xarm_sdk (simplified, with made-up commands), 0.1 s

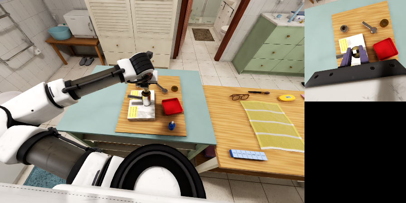R 671 78 217, 56 4 -83, 7 -100 0, 22. Camera 245 7 618, 61 6 -79, 9 -100 0
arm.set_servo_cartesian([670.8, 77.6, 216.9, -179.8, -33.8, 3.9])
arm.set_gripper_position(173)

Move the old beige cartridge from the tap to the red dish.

arm.set_servo_cartesian([670.9, 49.3, 216.8, -179.8, -33.8, 0.9])
arm.set_gripper_position(3)
